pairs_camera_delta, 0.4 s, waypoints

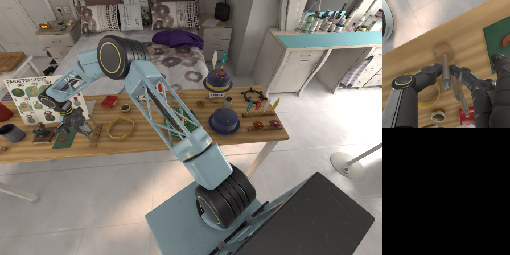R -613 29 933, -5 60 80, -93 -33 18, 9, tips 0 -19 175, 30 95 176, 0 14 178, -30 98 175. Base. Camera 870, 0 -61 -79

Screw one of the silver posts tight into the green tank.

position x=+1 y=-16 z=-21 grip=-9 thumb thumb_x=+0 thumb_y=+19 thumb_z=-9 index index_x=+0 index_y=+0 index_z=+0 middle middle_x=+0 middle_y=-30 middle_z=-16 ring ring_x=+0 ring_y=+0 ring_z=+0
